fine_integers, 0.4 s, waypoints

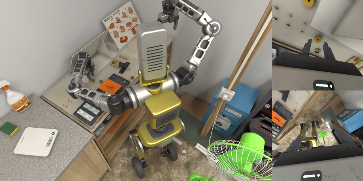R 316 -250 438, 0 0 -100, 0 -100 0, 110. L 544 272 67, 0 -1 -100, 71 -70 1, 40. Base. Camera -504 320 1088, 58 -23 -78, -43 -90 -6
31648,-24988,43820,31415,0,11,11000,54434,27155,6719,28895,12104,-61,3993,0,0,0

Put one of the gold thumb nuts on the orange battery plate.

31646,-24991,43818,31417,0,3,11000,54494,26930,2665,29011,11967,19,3993,1,-3,-1
